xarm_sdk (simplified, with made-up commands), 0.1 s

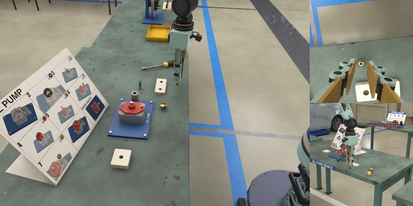R 691 -296 62, 0 0 -100, 25 97 0, 28. Camera 714 712 691, 7 -77 -63, -99 -10 2
arm.set_servo_cartesian([690.8, -295.7, 62.0, -180.0, -0.1, 165.7])
arm.set_gripper_position(137)

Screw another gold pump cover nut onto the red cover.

arm.set_servo_cartesian([691.5, -296.2, 59.4, -180.0, -0.1, 172.1])
